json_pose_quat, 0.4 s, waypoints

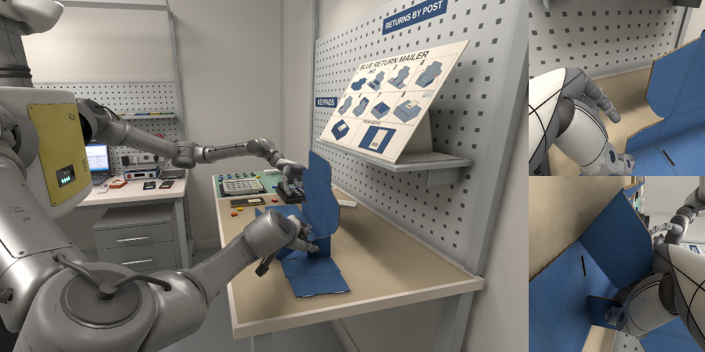R 713 -124 41, 81 8 -58, -5 100 7, 0, tips 17 43 133, 18 56 136, 7 49 67, -11 47 60. L 775 173 90, -4 -61 -79, -98 19 -9, 30, tips 13 -17 134, 17 -78 135, 6 -47 80, -11 -43 72. Base. Camera 453 -728 425, 20 94 -28, 98 -21 -2
{"right": {"position": [0.713, -0.124, 0.041], "rotation": [0.454, -0.007, 0.890, 0.042], "gripper": 0.000, "thumb": [0.017, 0.043, 0.133], "index": [0.018, 0.056, 0.136], "middle": [0.007, 0.049, 0.067], "ring": [-0.011, 0.047, 0.060]}, "left": {"position": [0.775, 0.173, 0.090], "rotation": [0.217, 0.592, -0.738, 0.238], "gripper": 0.030, "thumb": [0.013, -0.017, 0.134], "index": [0.017, -0.078, 0.135], "middle": [0.006, -0.047, 0.080], "ring": [-0.011, -0.043, 0.072]}, "base": [0.000, 0.000, 0.000]}

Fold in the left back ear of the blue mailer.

{"right": {"position": [0.713, -0.126, 0.029], "rotation": [0.447, -0.006, 0.893, 0.040], "thumb": [0.020, 0.071, 0.121], "index": [0.024, 0.025, 0.119], "middle": [0.007, 0.049, 0.068], "ring": [-0.011, 0.046, 0.061]}, "left": {"position": [0.787, 0.148, 0.065], "rotation": [0.246, 0.638, -0.689, 0.240], "gripper": 0.020, "thumb": [0.014, -0.023, 0.135], "index": [0.017, -0.070, 0.136], "ring": [-0.011, -0.043, 0.071]}}
